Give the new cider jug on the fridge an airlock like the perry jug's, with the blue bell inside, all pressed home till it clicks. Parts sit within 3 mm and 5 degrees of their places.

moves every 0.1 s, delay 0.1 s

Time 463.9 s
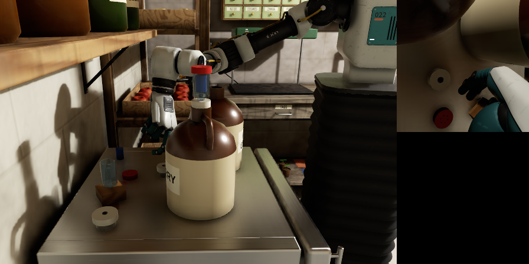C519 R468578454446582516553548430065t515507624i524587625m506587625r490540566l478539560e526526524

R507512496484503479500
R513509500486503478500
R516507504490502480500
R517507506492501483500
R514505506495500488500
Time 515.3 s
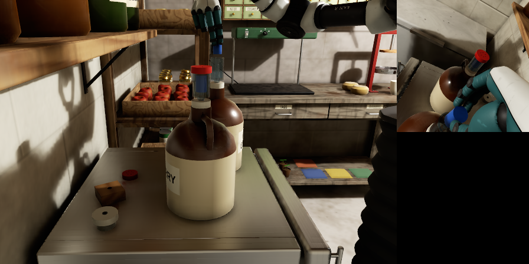C519 R513510473518598493490495401017t515531624i524563625m506563625r490543556l478542551e577494505

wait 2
R502502499500498502500
R503505500500496503500
R503508500500496502500
R502509499500496501500
R501510499500497501500
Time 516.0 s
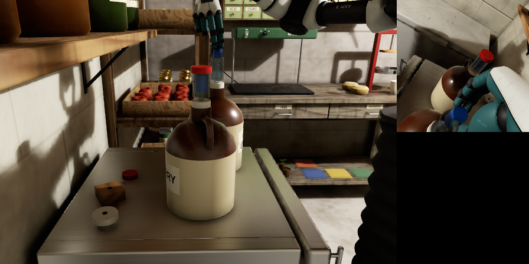C519 R514513473515599494495495400017t515531624i524563625m506563625r490543556l478542551e579492507

R500510499500497500500
R501507499
R501504498
R501501499
hold
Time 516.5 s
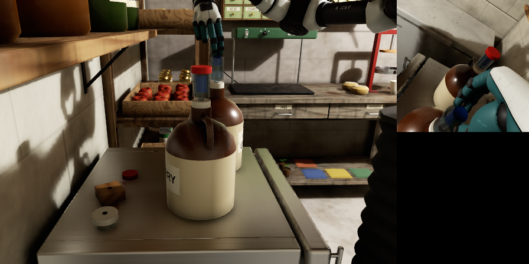C519 R514517473516599494498495400017t515531624i524563625m506563625r490543556l478542551e579492507

hold
Rt502507498i499496499m500497499
Rt501502500i500499500m500499500
Rt500499500i500501500m500501500
Rt499497500i500503500m500503500
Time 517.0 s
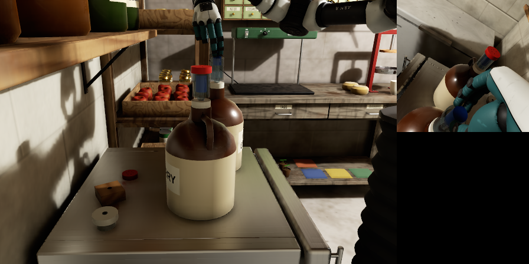C519 R514517473516599494498495400018t515530624i524563625m506563625r490543556l478542551e579493507

Rt499495500i500505500m500505500
Rt500491500i500509500m500509500r500498504l500498503
Rt500493500i500507500m500507500r500499504l500499503
Rr500498507l501498506
Rt500499500l501499503
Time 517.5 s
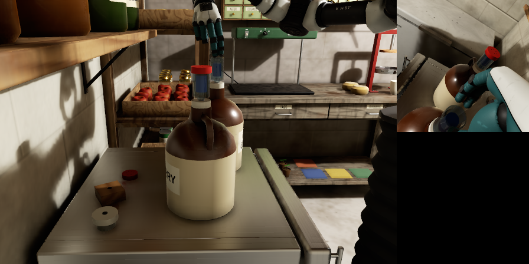C519 R514517473516599494498495400036t515521624i524572625m506572625r490542559l478541553e579493507

Rr500500504l501498504
Rr500500502l501499503
Rr500500502
hold
Rr500500502l500500501
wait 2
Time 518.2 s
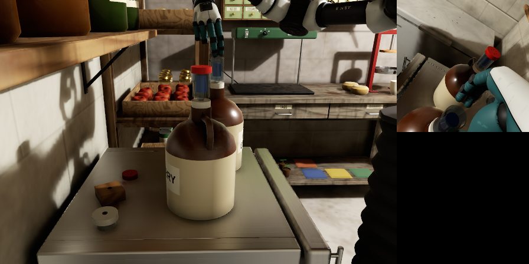C519 R514517473516599494498495400037t515521624i524573625m506573625r490541566l479539559e579493507

R500493497501502501500
R497487493502504501500
R490485485505510502500
R483487476507516503500t500493500i500506500m500506500
R477492468508522504500t500485500i500515500m500515500
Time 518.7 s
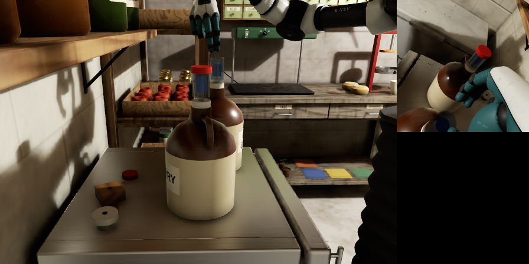C519 R510513469513599498488499401037t515521624i524573625m506573625r490541566l479539559e576496505

R475499464507525504500
R476511464507525503500
R478523468507525502500i500503500
R481535471506526500500
R485541476506527499500
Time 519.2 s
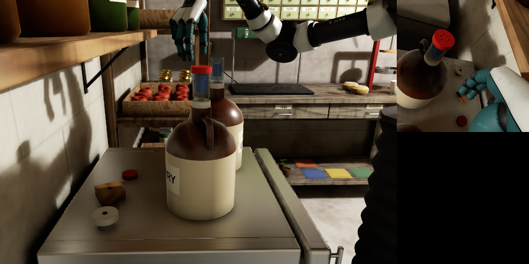C519 R498519453510599506447510416066t515506624i524588625m506588625r490541566l479539559e566511493

R487543480505526499500
R486541483503525500500
R481538486501525500500
R476536488500525499500
R471535491499525498500
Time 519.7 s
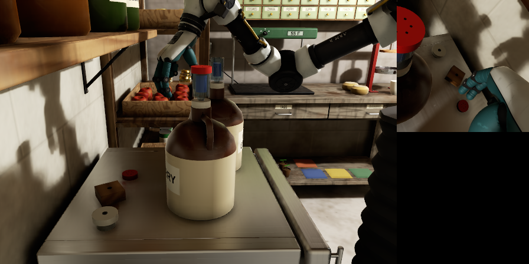C519 R488540444514599504415514450067t515506624i524588625m506588625r490541566l479539559e564531477

R467537495498524498500
R466541501497520498500
R467545505497516499500
R472546508498510501500
R477545508499505503500
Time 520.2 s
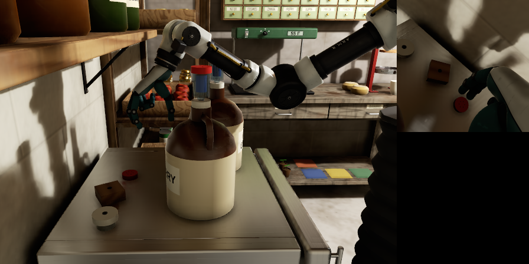C519 R471560442518598492403516483067t515506624i524588625m506588625r490541566l479539559e560539458

R477542508502503504500
R475540507504501505500
R475538509506500506500
R477537511506499508500
R483530512504499508500
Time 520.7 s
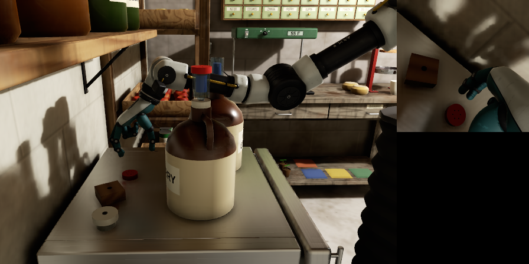C519 R457582446511599496401510486067t515506624i524588625m506588625r490541566l479539559e556537449

R490523513503499508500
R495516511502499507500
R499510507
R500504503501500502500
R501500501
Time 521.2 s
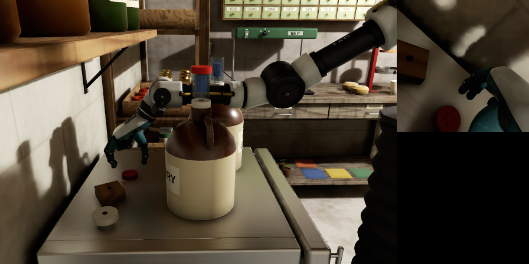C519 R452591451501600500401501485067t515506624i524588625m506588625r490541566l479539559e555535447

R502498500500500501500
hold
hold
hold
hold
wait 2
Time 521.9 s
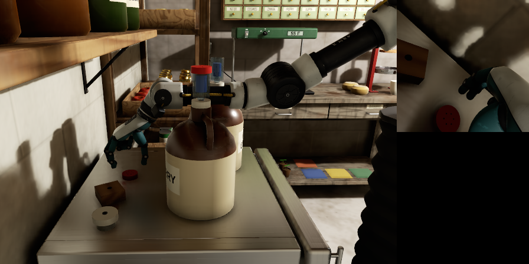C519 R452592451500600500401500485067t515506624i524588625m506588625r490541566l479539559e555536447

hold
R503506500500497500500t500505500i500498500m500498500
R504514500500495500500t501513500i500494501m500494500r500500498l500501498
R504517499500496500500t500506500i500494500m500495500r500499500l500501500
R502515498t500504500i500495500m500495500l500500501
R502509499i500496500m500496500
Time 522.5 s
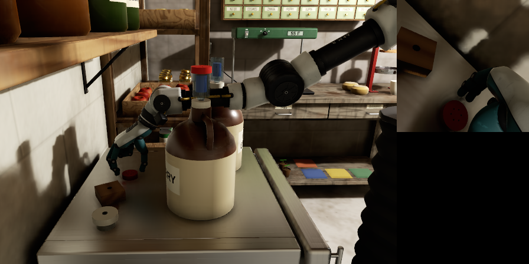C519 R452598452500600500402500480053t515514624i524582626m506583625r490540566l478539559e554534446

R502503499t500506500i500498500r500500499l501500500
Rt500501500i500498500r500501500
Rt500508499i500496499m500496499r500501499
R503499500t500498500i500499500m500499500r500500501
Rt500503500i500495500m500495500
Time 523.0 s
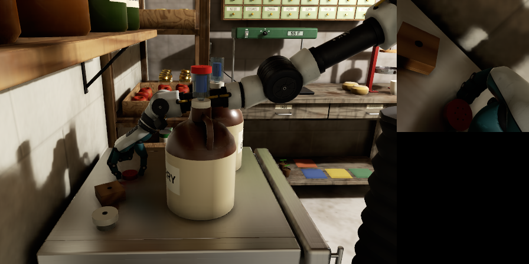C519 R452600452500600500402500480045t515518624i524578625m506578625r490541566l479539559e552532445

Rt500503501
Ri500495500m500496500
Rt500504500i500495500m500496500
Rt500500499i500501500m500496500
Ri500501500m500499500
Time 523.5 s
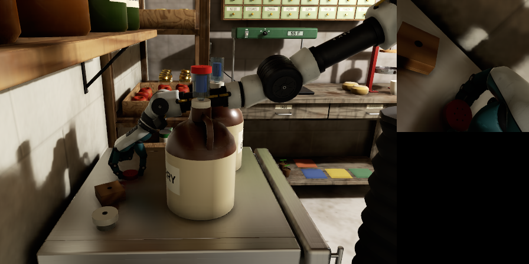C519 R452600452500600500402500480040t515519625i524574626m506573625r490540566l479539559e552531444

Rt501515498i499493499m500495499r500500498l500500499
R503499499t502529492i499486497m500490496r500500497l500500497
Rt503539487i498481495m500484494
Ri498481495r500500497
Ri497480495m499482494r500500497l501500498
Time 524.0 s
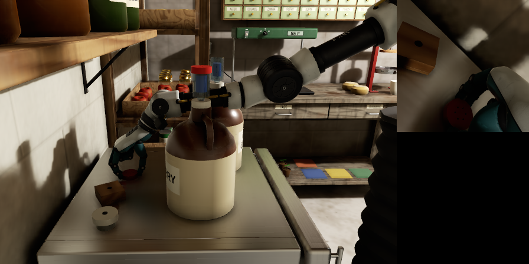C519 R452600452500600500402500480036t515522624i524573625m506573625r490540564l479539557e552531444

Rl501501498
Rr500500497l501501498
Rr500500497l500500498
hold
Rm501483494r500501497l500500498
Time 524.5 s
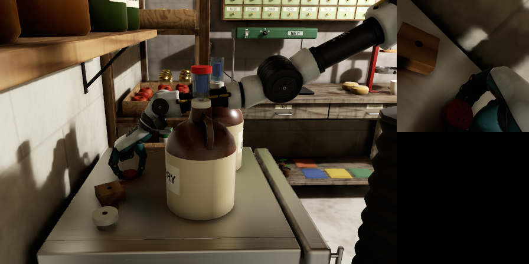C519 R452600451500600500402500480035t515522624i523573625m505572625r490540559l479540554e552531444

hold
hold
R503497500r499501499l500501499
R503493500
R503486498
R504478496500500498500r500502499l500501499
